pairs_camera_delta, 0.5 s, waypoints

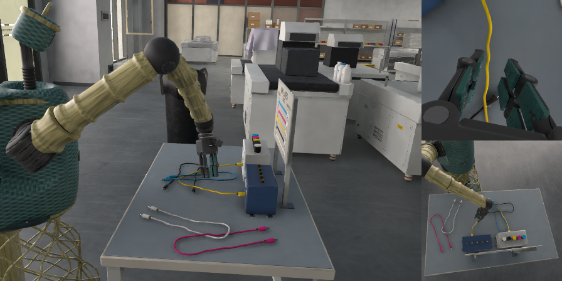R -5 141 1602, 10 99 0, -83 9 -56, 32. Base. Camera 726, 3 -95 -30

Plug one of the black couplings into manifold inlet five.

position x=-45 y=+2 z=+37 rotation rx=-24.8 ry=+24.9 rz=+2.7 | base forward=+1 left=+0 turn_left=-0.1
